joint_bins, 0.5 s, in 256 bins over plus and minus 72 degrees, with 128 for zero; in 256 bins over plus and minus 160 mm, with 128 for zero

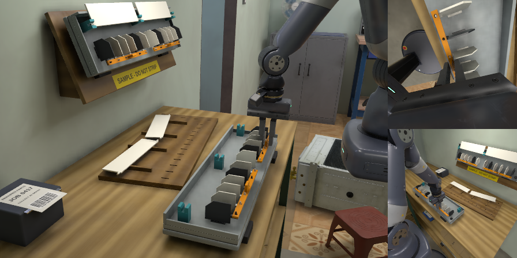R joints -20 34 112 0 34 -70, 382 117 85, 0 -1 -100, 100 0 0, 14. Torso joints 530. Base. Camera 265 1096 467, 30 -89 -34, -94 -33 2

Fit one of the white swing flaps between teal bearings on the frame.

128 122 123 128 140 128 162 128 128 128 128
